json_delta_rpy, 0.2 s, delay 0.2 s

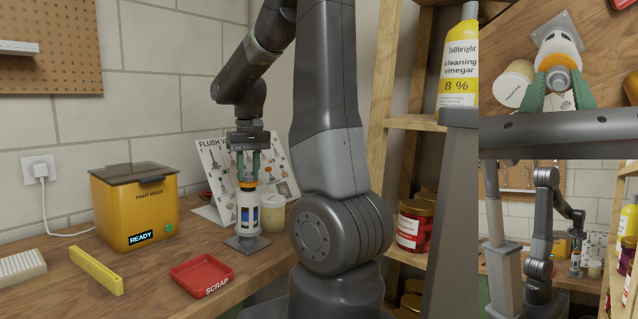R 435 -27 203, 0 0 -100, 12 99 0, 31. Base. Camera -262 316 417, 89 -40 -21, -41 -91 0

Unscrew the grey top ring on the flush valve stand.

{"arm": {"grip": 0.41}}
